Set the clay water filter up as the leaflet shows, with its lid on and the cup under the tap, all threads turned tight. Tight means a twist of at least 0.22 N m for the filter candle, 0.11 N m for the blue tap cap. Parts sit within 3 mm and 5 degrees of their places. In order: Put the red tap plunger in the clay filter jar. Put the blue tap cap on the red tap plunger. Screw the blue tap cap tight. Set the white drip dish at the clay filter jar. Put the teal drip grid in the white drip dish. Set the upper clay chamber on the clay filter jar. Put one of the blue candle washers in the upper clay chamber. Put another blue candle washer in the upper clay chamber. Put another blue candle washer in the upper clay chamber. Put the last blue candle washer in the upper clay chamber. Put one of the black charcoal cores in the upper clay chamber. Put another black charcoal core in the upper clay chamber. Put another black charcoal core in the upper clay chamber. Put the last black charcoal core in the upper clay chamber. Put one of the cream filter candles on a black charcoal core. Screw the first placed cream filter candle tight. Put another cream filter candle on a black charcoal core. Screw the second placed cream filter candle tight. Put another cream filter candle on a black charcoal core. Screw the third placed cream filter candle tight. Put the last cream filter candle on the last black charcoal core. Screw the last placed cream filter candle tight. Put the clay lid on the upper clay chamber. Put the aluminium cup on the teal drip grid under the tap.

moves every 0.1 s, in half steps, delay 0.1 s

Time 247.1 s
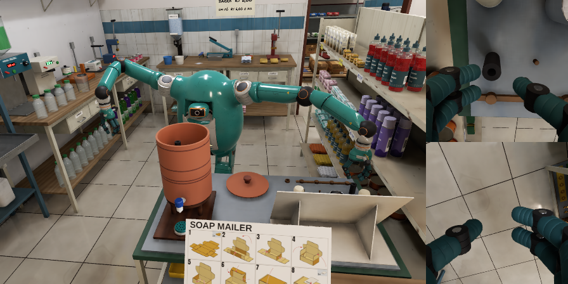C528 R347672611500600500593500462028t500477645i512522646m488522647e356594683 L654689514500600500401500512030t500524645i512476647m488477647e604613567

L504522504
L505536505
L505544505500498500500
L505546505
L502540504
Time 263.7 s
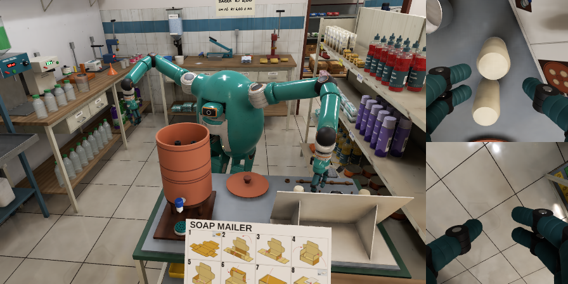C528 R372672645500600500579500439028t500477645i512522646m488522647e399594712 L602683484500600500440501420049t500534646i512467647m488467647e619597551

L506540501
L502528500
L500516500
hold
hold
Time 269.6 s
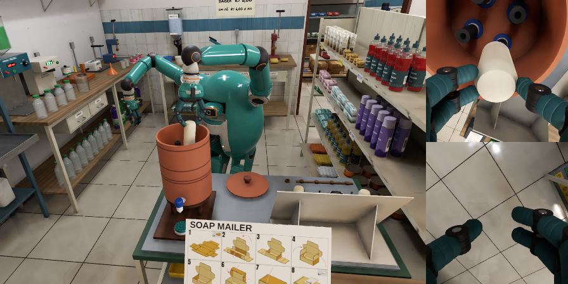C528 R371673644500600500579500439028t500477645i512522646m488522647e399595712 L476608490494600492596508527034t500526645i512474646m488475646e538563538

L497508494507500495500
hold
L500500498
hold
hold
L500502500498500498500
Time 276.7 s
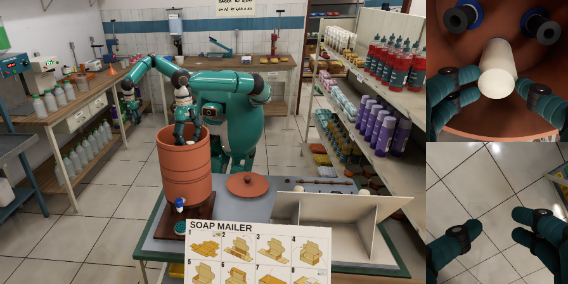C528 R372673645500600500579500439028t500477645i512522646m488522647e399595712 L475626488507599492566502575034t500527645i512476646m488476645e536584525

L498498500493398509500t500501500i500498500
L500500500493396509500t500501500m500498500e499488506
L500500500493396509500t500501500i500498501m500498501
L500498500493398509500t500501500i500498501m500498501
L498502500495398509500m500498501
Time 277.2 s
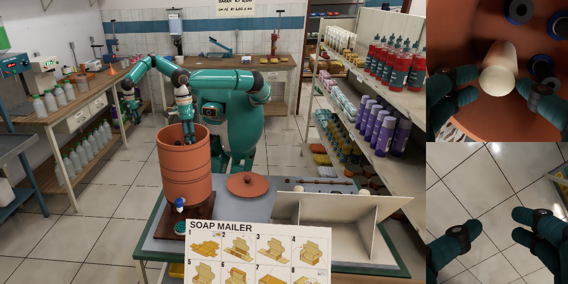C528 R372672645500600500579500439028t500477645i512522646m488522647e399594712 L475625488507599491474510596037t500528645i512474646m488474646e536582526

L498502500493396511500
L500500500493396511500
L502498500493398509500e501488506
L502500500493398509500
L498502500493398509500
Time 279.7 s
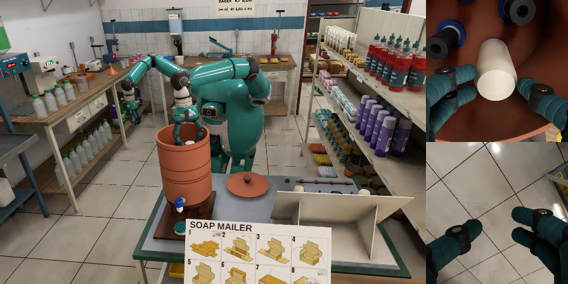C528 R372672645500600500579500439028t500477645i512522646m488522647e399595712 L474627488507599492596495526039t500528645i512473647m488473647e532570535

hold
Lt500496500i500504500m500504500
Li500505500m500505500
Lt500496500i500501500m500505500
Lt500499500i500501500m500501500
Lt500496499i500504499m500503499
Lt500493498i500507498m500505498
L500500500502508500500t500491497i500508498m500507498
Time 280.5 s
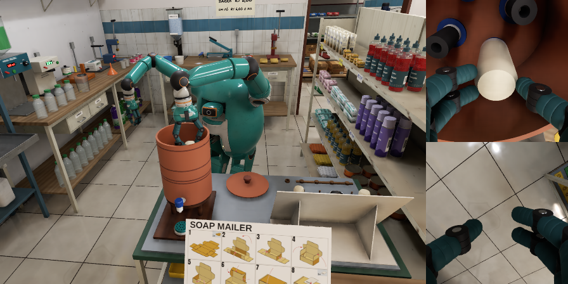C528 R372672645500600500579500439028t500477645i512522646m488522647e399595712 L474627488508599491596495526035t500527646i512473647m488475647e532570535

L500500500504544496500
L500500500505582493500t500491498
L500500500507598491500
L500500500507602491500
L500502500509604491500t500495499i500505499m500504499
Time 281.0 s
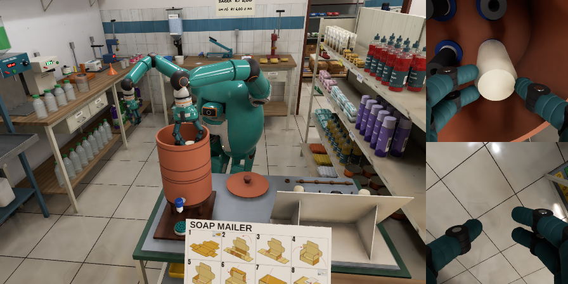C528 R372672645500600500579500439028t500477645i512522646m488522647e399595712 L474627488508599491596490475033t500525645i512474646m488476646e533572533

L500502500509604491500e502508496
L500502500507602491500t500494498i500505499
L502502500507602489500t500493498i500506499m500505499
L502502500507602489500t500494498i500504499m500504499
L502502500507602491500t500493498i500505499m500505499
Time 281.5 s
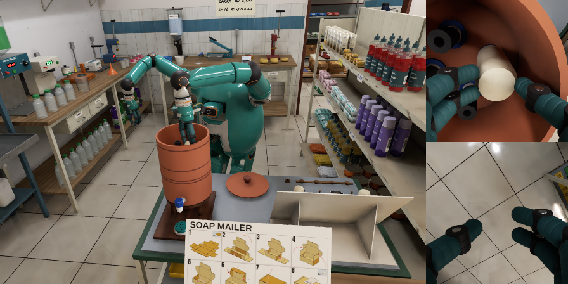C528 R372672645500600500579500439028t500477645i512522646m488522647e399594712 L474627488508599492531490406033t500525645i512475646m488476646e533575531

L502502500507604491500
L502502500507602491500t500492498i500506499m500506499
L502502500507602491500i500505499
L502502500507602489500e500506496
L502504500509604489500
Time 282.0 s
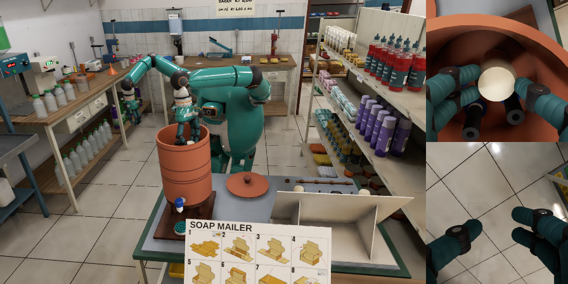C528 R372673645500600500579500439028t500477645i512522646m488522647e399594712 L474627488507599491439497421032t500525645i512477646m488476646e535578529

L502504500509604489500
L502504500509604491500
L502504502507604491500
L504504500507602489500
L504504500509602489500e500504498
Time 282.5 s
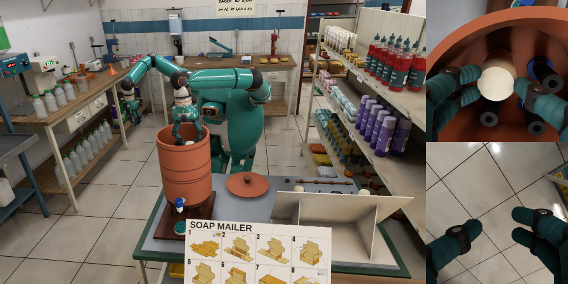C528 R372673645500600500579500439028t500477645i512522646m488522647e399594712 L474627488507599491401508508030t500524645i512477646m488477646e535580527

L504506500509602489500t500493498i500503499m500504499
L504506500507602489500t500495499i500502499
L504506498507604489500
L504506498507602491500
L504506498507602491500
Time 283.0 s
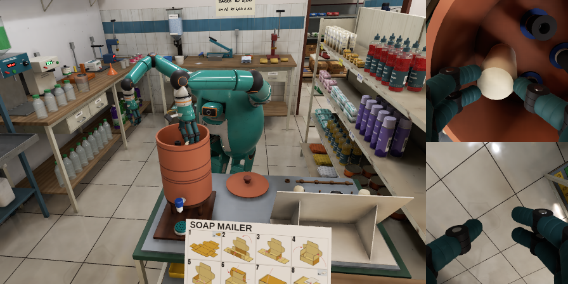C528 R372673645500600500579500439028t500477645i512522646m488522647e399595712 L474627488507599491453511587030t500524645i512477646m488477646e535582526

L504506498507602489500
L502506498507602489500e498504498
L502506498507602489500
L502504498507602491500
L502506498507596491500
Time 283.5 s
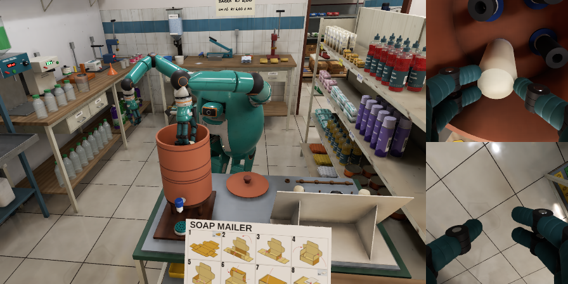C528 R372673645500600500579500439028t500477645i512522646m488522647e399595712 L475627488507599491547504588030t500525645i512477646m488477646e536584525

L500506498505560493500
L500504498502520498500
Lt500493498i500503500
L500506500500500498500
L500504500t500495499i500502500m500502500
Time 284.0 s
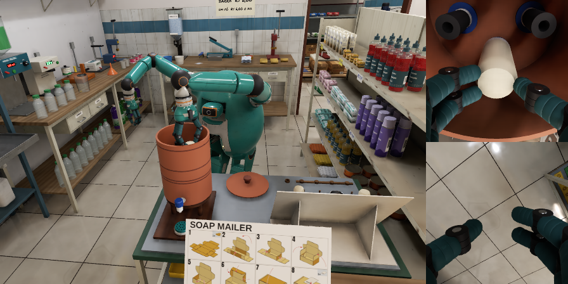C528 R372672645500600500579500439028t500477645i512522646m488522647e399595712 L475627488507599491581499558030t500525645i512477646m488478646e536585525

L500502500t500499500i500501500m500501500
L500500500500492500500t500501500i500499500m500499500
L500496500498456504500t500503500i500498500m500498500
L498494500495416507500i500497500m500497500
L498494500493400509500m500498500e497486508
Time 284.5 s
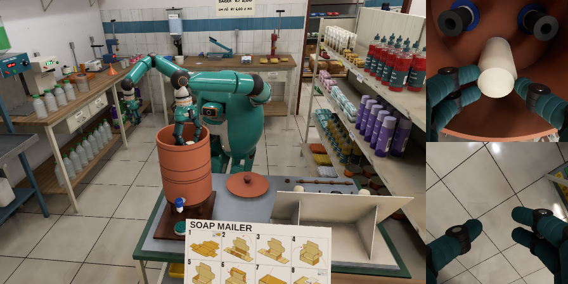C528 R372673645500600500579500439028t500477645i512522646m488522647e399595712 L475627488507599492572500569033t500526645i512476646m488476646e535585525

L498498502493398509500t500501500i500499500m500497500
L500500500493398509500t500501500i500499500
L500504500493398509500t500501500
L500500500493398509500
L500500500493398511500
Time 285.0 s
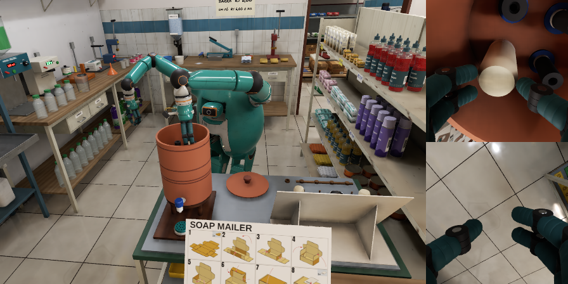C528 R372672645500600500579500439028t500477645i512522646m488522647e399594712 L474626488507599492484509598037t500528645i512473646m488473646e535582526

L500502500493396511500
L500502500495398509500e501488506
L500502498495398509500i500499500
L500500498493398509500i500498501
L500498500493398509500
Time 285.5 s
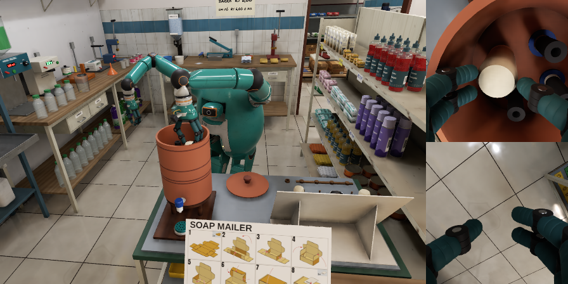C528 R372673645500600500579500439028t500477645i512522646m488522647e399595712 L474626488507599492409509540038t500528645i512474646m488473646e535580527

L500500500493396509500
L500502500493398509500
L500502502493398509500
L500502500493396509500e499486510
L500500500493398509500
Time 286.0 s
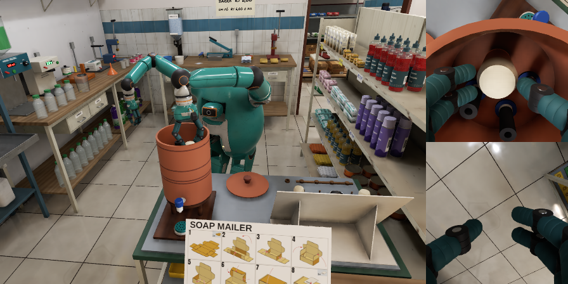C528 R372672645500600500579500439028t500477645i512522646m488522647e399595712 L474626488506599491416501446039t500528645i512472647m488473646e536578528

L498500500493396509500
L498504500493398509500
L500500500493398509500
L502500500493398509500
L500500500493398509500
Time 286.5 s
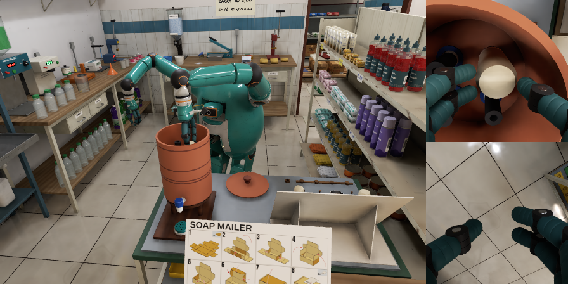C528 R372673645500600500579500439028t500477645i512522646m488522647e399595712 L474626488507599490498490400039t500528645i512472647m488473646e535575530

L500500500493396509500
L500500500493398509500e493486513
L500502500493398509500
L500504500493396511500
L500508498493398509500
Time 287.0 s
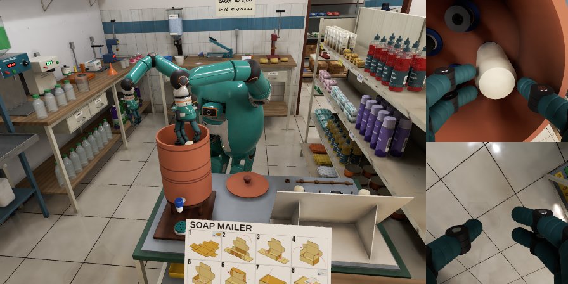C528 R372672645500600500579500439028t500477645i512522646m488522647e399594712 L474626488508599490582488444039t500528645i512472647m488473646e533572533

L500508498493398509500
L500508500493404509500
L500504500496442504500
L500502500498480502500
hold
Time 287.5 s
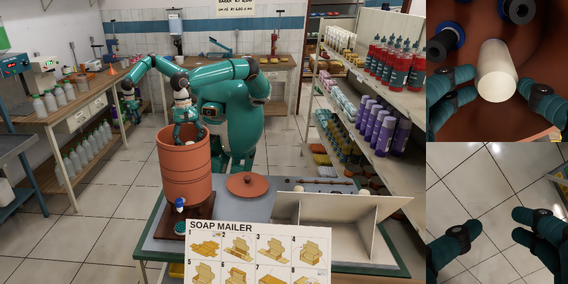C528 R372672645500600500579500439028t500477645i512522646m488522647e399595712 L474628488508599491597494524039t500529645i512472647m488473646e531571534

L500500500500500500500
hold
Lt500496500i500504500m500503500
Lt500500501i500510500m500504500
Lt500501500i500505500
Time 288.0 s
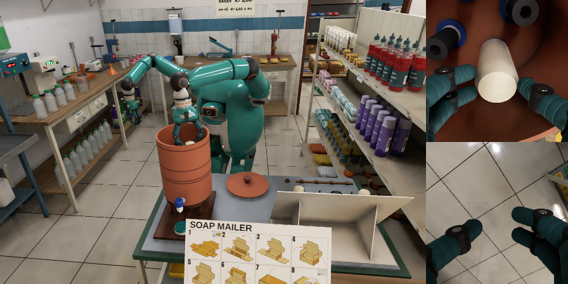C528 R372672645500600500579500439028t500477645i512522646m488522647e399595712 L474628488508599491596495526039t500528645i512472647m488473646e532571534

Lt500498499i500500499m500501500
Lt500493498i500501498m500502499
Lt500490498i500504498m500504499
L502500500500508500500t500490498i500506499m500505499
L500500500504544496500i500507499m500506499
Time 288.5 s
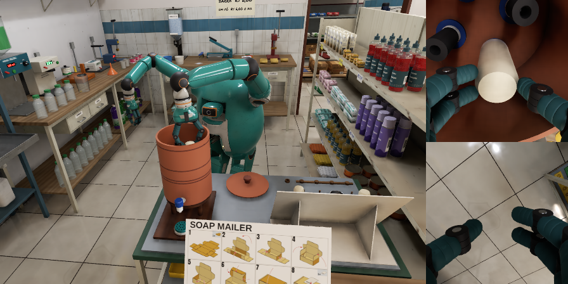C528 R372672645500600500579500439028t500477645i512522646m488522647e399595712 L474628488508599491597494526036t500527645i512474646m488474646e532571534

L500500500507582493500m500507499
L500502500509598491500
L500502500507602491500e501506494
L500502500507602489500
L500502500507602489500
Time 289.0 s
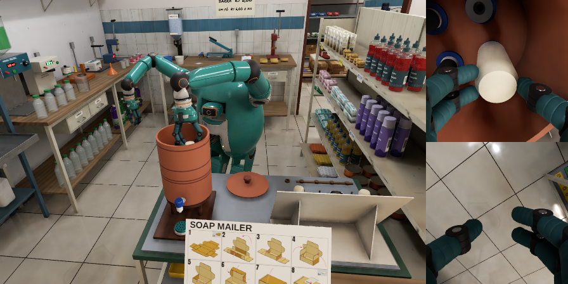C528 R372672645500600500579500439028t500477645i512522646m488522647e399594712 L474628488508599491589489456035t500527645i512475647m488475646e533573532

L500502500509604489500
L502502500509604489500
L502502500507602491500
L500502500507602491500
L500502500507602489500
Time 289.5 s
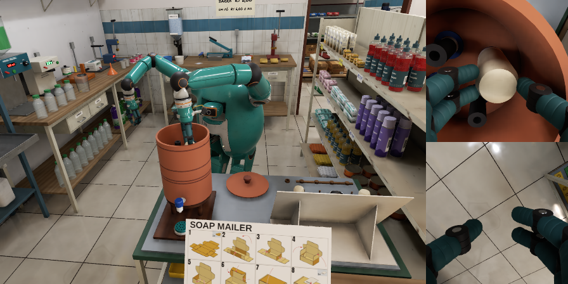C528 R372673645500600500579500439028t500477645i512522646m488522647e399594712 L474628488508599491521489403035t500527645i512475647m488475646e534576530

L500502500507602489500
L500502500509604489500e500506496
L500502500509604489500
L500502500507602491500
L500504502509604491500
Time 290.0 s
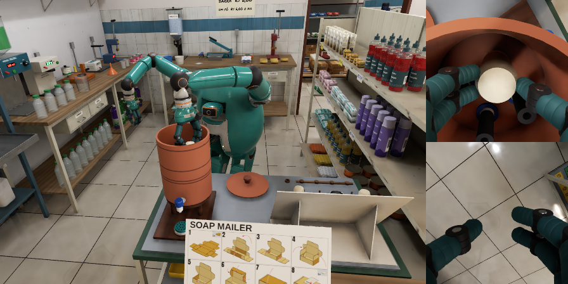C528 R372673645500600500579500439028t500477645i512522646m488522647e399595712 L474628488508599490424500435034t500526645i512476647m488475647e535578528

L500504502509604489500
L500504502507602489500
L502504502507602489500e502502498
L502504502509602489500
L502506500509602489500
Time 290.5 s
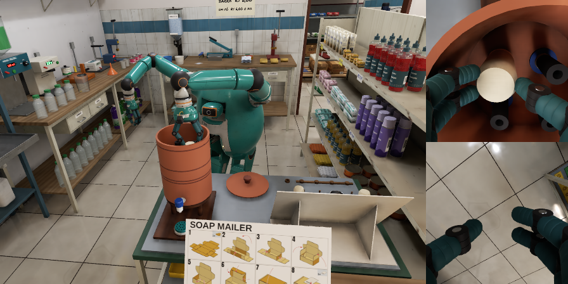C528 R372672645500600500579500439028t500477645i512522646m488522647e399595712 L474628488507599490404510528033t500525645i512476646m488475647e536580527

L502506500507604489500
L504506500507604489500
L504506498507602489500
L502506498507602489500
L502506498507602489500
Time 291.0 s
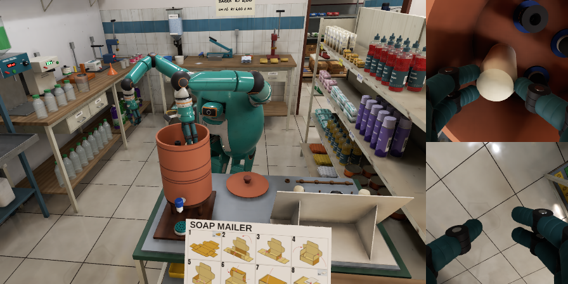C528 R372673645500600500579500439028t500477645i512522646m488522647e399595712 L474628488507599490462511592032t500525645i512476646m488475647e536583526

L502506498509602489500e498504498
L502506498509602489500
L500506498507604489500
L502506498507596489500
L502506498505558493500
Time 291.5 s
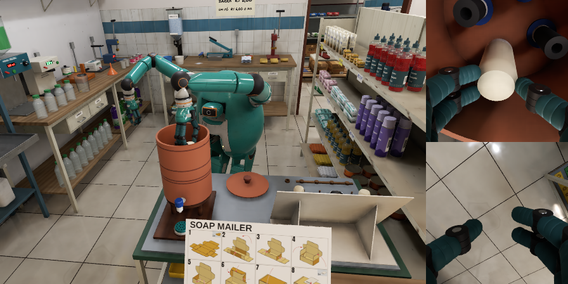C528 R372673645500600500579500439028t500477645i512522646m488522647e399595712 L474628488507599491564502577032t500526645i512477646m488476646e536585525

L500506500502520498500
hold
hold
L500502500t500494499i500503500m500504499
L500500500500492498500t500498500i500501500m500501500
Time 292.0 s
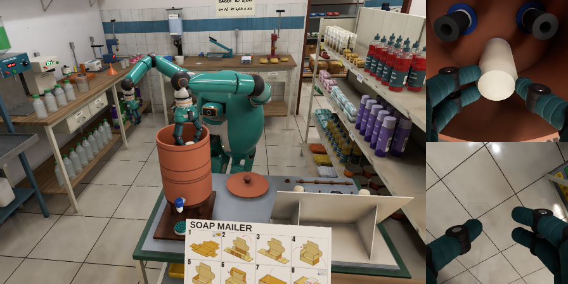C528 R372672645500600500579500439028t500477645i512522646m488522647e399595712 L474628488507599491582500557032t500526645i512477646m488477646e536585524

L500496500498458502500t500501500i500499500m500499500
L500494500497420506500t500502500i500498500m500498500
L500496500495402509500i500498500m500498500
L500500500493400509500e501488506
L500500500493402509500t500501500i500498500m500498500
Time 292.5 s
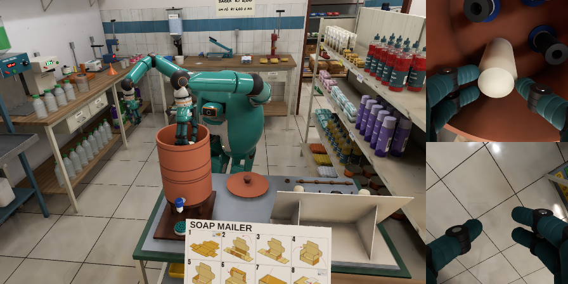C528 R372672645500600500579500439028t500477645i512522646m488522647e399595712 L475627488508599492535505594035t500527645i512475646m488475646e535584525

L500500500493402509500m500498500
L500502500495400509500t500501500i500498501
L498500500495400511500
L500500498493400509500m500498500
L502502500493402509500
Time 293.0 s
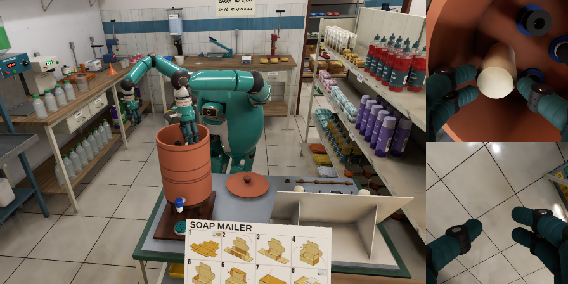C528 R372672645500600500579500439028t500477645i512522646m488522647e399595712 L474627488506599492444510582038t500529645i512472647m488474646e536582526

L502506500493402509500e505488505
L502508498493400509500
L502508498493402509500
L500512500495410509500
L500506498497442506500
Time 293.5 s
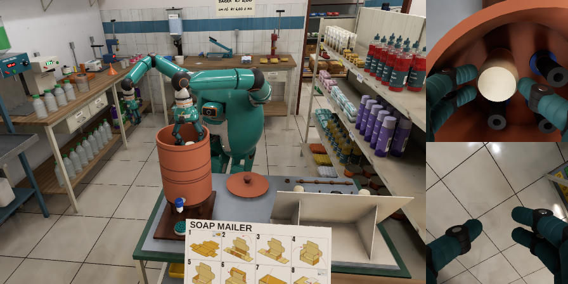C528 R372672645500600500579500439028t500477645i512522646m488522647e399594712 L474628488506599491400506503039t500529645i512473647m488472646e536580527

L502502500500480502500
L502500500
Lt500499500
Lt500499500i500505500m500504500
Lm500510500
Lt500499500i500505500m500504500
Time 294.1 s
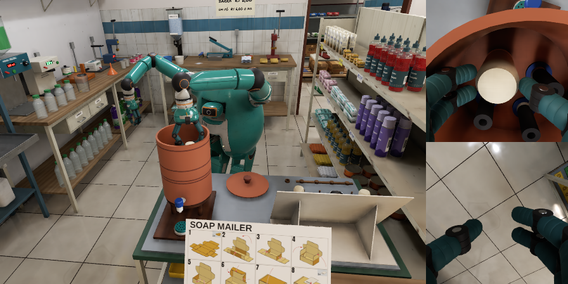C528 R372672645500600500579500439028t500477645i512522646m488522647e399594712 L474629488506599491401505486040t500530646i512473647m488473646e537580527

Lt500496499i500502499m500501500
Lt500489497i500507498m500504498
Lt500484496i500509497m500508497
L500500500500506500500t500486496i500510497m500509497
L500500500502540496500t500486496i500511497m500510497
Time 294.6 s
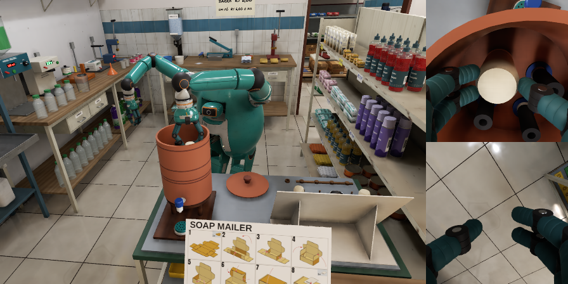C528 R372672645500600500579500439028t500477645i512522646m488522647e399594712 L474629488506599491401505487035t500528645i512476647m488475646e537580527

L500500500503576494500t500486496i500512497
L500500500505592491500
L500500498505592491500t500485496m500511497e502502500
L500502498505594491500i500513496
L500502498505596491500t500484495m500512497
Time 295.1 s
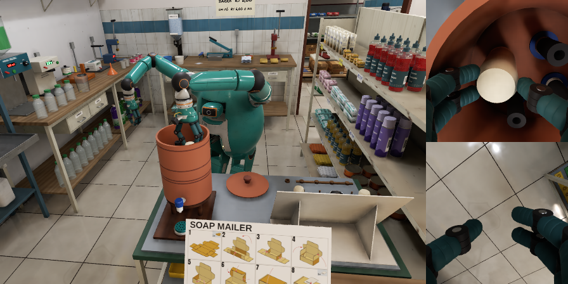C528 R372673645500600500579500439028t500477645i512522646m488522647e399595712 L474629488506599491418510557034t500527645i512476647m488476646e537581526

L502502498505594493500t500483495i500516495m500513497
L500502498505588493500t500482494m500513496
L500502498503566494500
L500502498504542496500
L500502498504530498500
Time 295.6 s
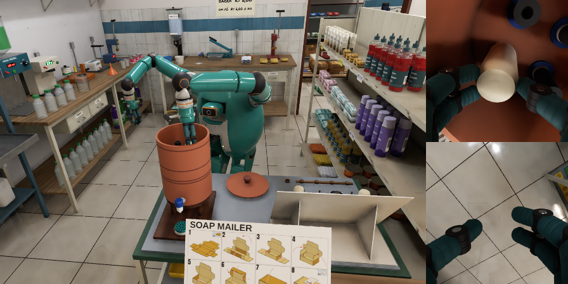C528 R372672645500600500579500439028t500477645i512522646m488522647e399595712 L475629488506599491480510597033t500527645i512476647m488477646e537583525

L500502498502528498500
L500502500502526498500
L500502500502526498500
L500502500502520498500
L500502500500512498500
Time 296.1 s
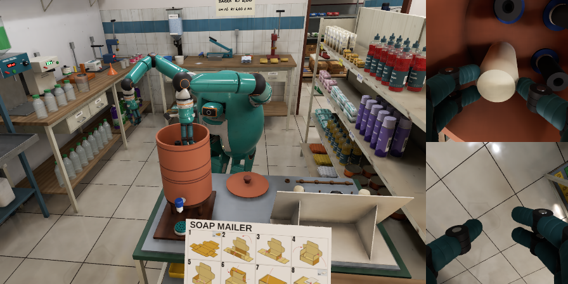C528 R372672645500600500579500439028t500477645i512522646m488522647e399595712 L475629488505599491503509600033t500527645i512476647m488477646e538584524

L498502500500510498500
L498502500502510498500
L500500500500498500500
hold
hold
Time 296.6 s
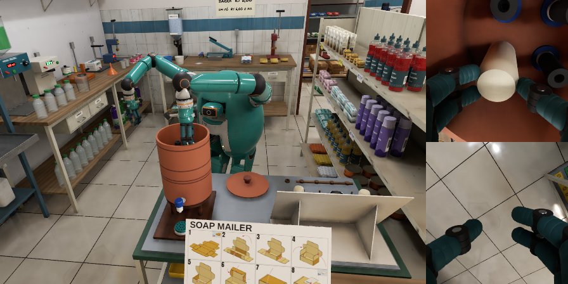C528 R372673645500600500579500439028t500477645i512522646m488522647e399595712 L475629488505599491507509599033t500527645i512476647m488477646e537584524

hold
hold
Lt500488497i500511497m500508498
Lt500496499i500503499m500502499
Lt500501500i500499500m500499500
Lt500502500i500498500m500498500
Lt500502500
Li500499500m500499500
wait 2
L500492500
L500480500498500502500
L496462504493500507500t500499500i500498500m500498500
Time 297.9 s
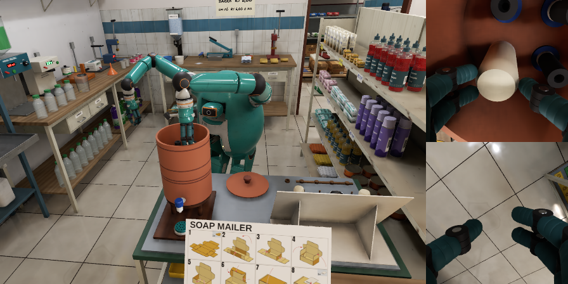C528 R372672645500600500579500439028t500477645i512522646m488522647e399595712 L475628488505599491508509599039t500530645i512473647m488475646e537584525

L499452508485500514500
L513446511482498520500i500499500
L533448508482492522500
L563458501490486519500m500499500
L586472496498480514500
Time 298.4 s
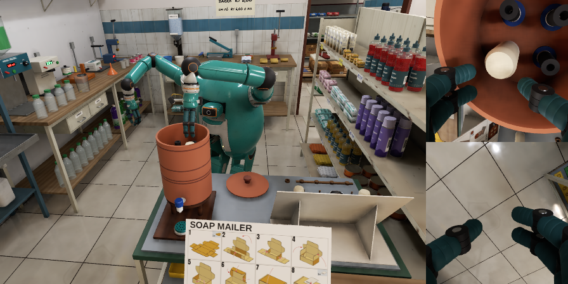C528 R372672645500600500579500439028t500477645i512522646m488522647e399595712 L477615489492597478503522597040t500529645i512472647m488473646e550578526

L602492492503476510500
L611512489507472505500e598510511
L613532487510470503500
L613544489510470503500
L613550489510472503500
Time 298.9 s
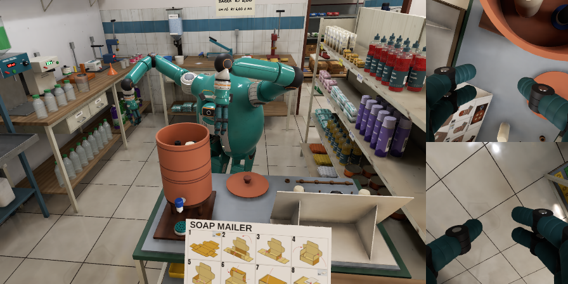C528 R372673645500600500579500439028t500477645i512522646m488522647e399595712 L505615487489597478478520596040t500529645i512472647m488472646e577580528

L611552489510472503500
L611554489508470501500
L609552487508470501500
L609552487508472501500
L611554489508472501500
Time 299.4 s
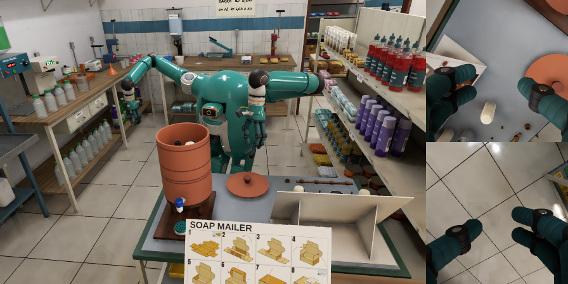C528 R372672645500600500579500439028t500477645i512522646m488522647e399595712 L537630485491598483451511587040t500529645i512472647m488472646e601590536

L613554489508470501500
L613552487508470501500
L609552487506470501500
L609554489506470501500
L611552489506470499500
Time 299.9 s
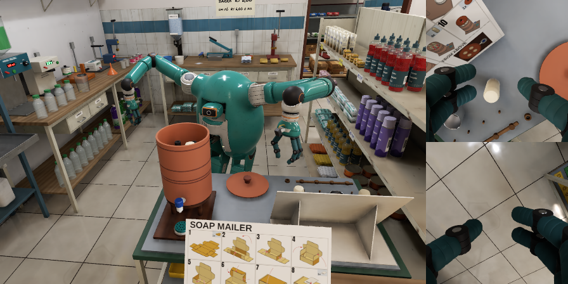C528 R372672645500600500579500439028t500477645i512522646m488522647e399595712 L568645482494599488429504570040t500529645i512472647m488472646e616596548

L611552487508470499500
L611554487506472499500e516512516
L611554487506470499500e514512515
L609552487506470499500e507508507
L613554489506470497500
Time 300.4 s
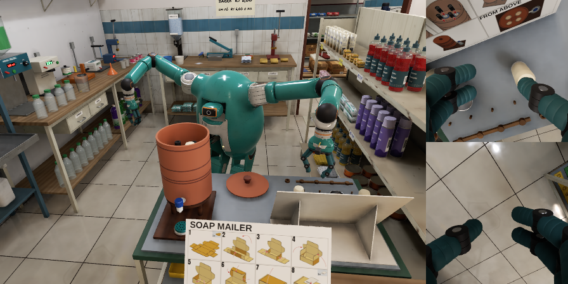C528 R372672645500600500579500439028t500477645i512522646m488522647e399595712 L599659479496600493412500547040t500529645i512472647m488472646e622599554

L609554487506470497500
L609554487506470497500
L602550490504472498500
L590544492504476498500
L568532492502482498500
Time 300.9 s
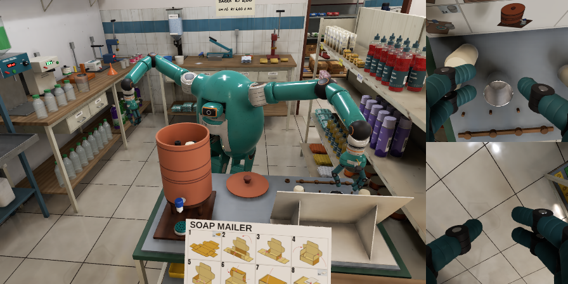C528 R372672645500600500579500439028t500477645i512522646m488522647e399595712 L629674477499600499402499521040t500529645i512472647m488472646e618599549

L543520493500488498500
L522510497
hold
hold
L500500500
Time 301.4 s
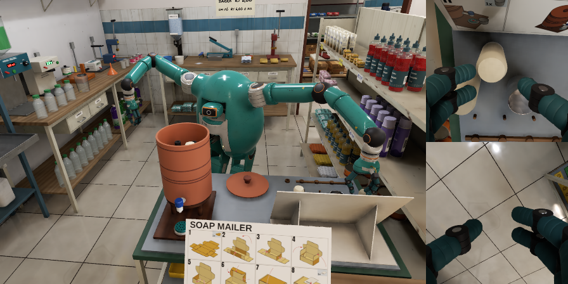C528 R372672645500600500579500439028t500477645i512522646m488522647e399595712 L640679476500600500401500511040t500529645i512472647m488472646e614601543

L500502500t500504500i500496499m500496500
L502510502t500505500i500495499m500495500
L502522504502500500500
L505534505
L507544505i500499500
L506544503
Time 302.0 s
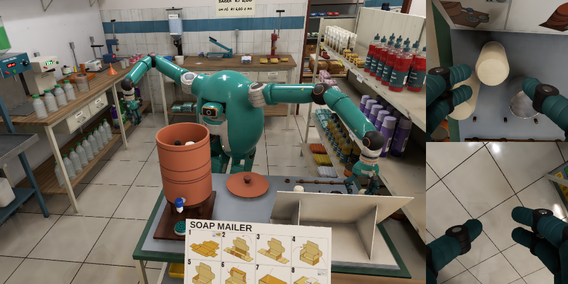C528 R372672645500600500579500439028t500477645i512522646m488522647e399595712 L641683476500600500401500511049t500533645i512467646m488468646e613602541

L504538504500500498500e499516492
L502526502e506514501
L500514502e502506498
L500506500e498500498
Le498500500
